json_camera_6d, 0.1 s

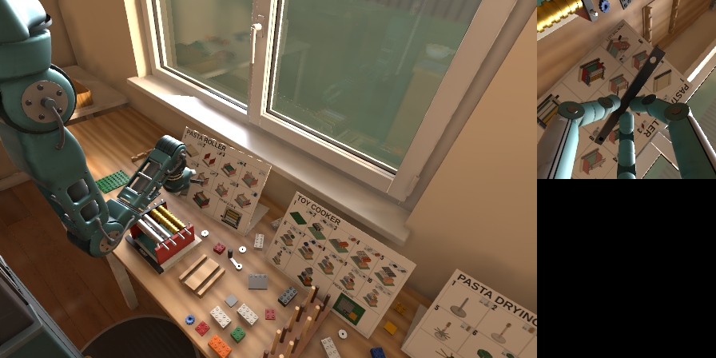R -298 -4 1009, -11 1 99, 15 -99 3, 12, tips 0 -17 153, 11 7 151, -11 6 151. Base. Camera 918, 10 -76 -64
{"arm": {"position": [-0.298, -0.004, 1.009], "rotation": [-0.982, -0.155, -0.107, 0.153, -0.988, 0.027], "gripper": 0.012, "thumb": [0.000, -0.017, 0.153], "index": [0.011, 0.007, 0.151], "middle": [-0.011, 0.006, 0.151]}, "base": [0.000, 0.000, 0.000]}

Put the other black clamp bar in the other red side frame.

{"arm": {"position": [-0.269, 0.009, 1.003], "rotation": [-0.862, -0.499, 0.081, 0.501, -0.866, -0.008], "gripper": 0.000, "thumb": [0.000, -0.005, 0.147], "index": [0.008, 0.000, 0.148], "middle": [-0.007, -0.001, 0.148]}, "base": [0.000, 0.000, 0.000]}
